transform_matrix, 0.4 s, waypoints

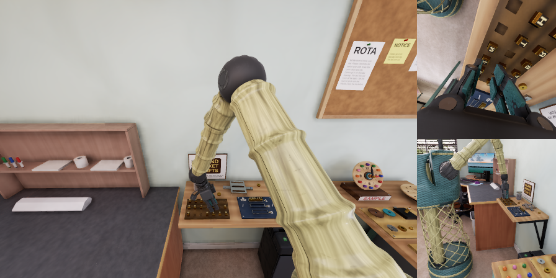R 668 -195 72, -8 -34 -94, 99 -12 -5, 27. Base. Camera 139 -24 728, 88 -24 -41, -26 -96 0
matrix: 0.094 0.992 -0.082 0.668 0.935 -0.116 -0.335 -0.195 -0.342 -0.046 -0.939 0.072; gripper: 0.027
base: 0.000 0.000 0.000

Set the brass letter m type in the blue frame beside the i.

matrix: 0.227 0.969 -0.097 0.663 0.899 -0.247 -0.362 -0.175 -0.375 -0.005 -0.927 0.063
